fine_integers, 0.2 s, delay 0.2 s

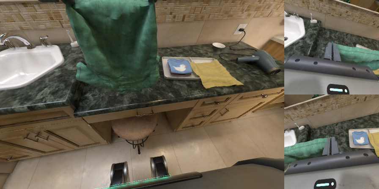R 474 -90 400, 86 3 -50, 4 -100 0, 3. L 467 122 400, 86 3 -50, 3 -100 -1, 3. Base. Head -8 50. Camera 116 -11 429, 64 -9 -77, -14 -99 0
47412,-9035,39970,-27087,-527,-15605,266,46726,12181,39979,-27065,-328,-15528,301,0,0,0,-1392,8730

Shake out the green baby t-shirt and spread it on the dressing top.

47414,-9061,39972,-27098,-508,-15614,278,46718,12211,39959,-27058,-318,-15526,275,-1,-7,-2,-1403,8752
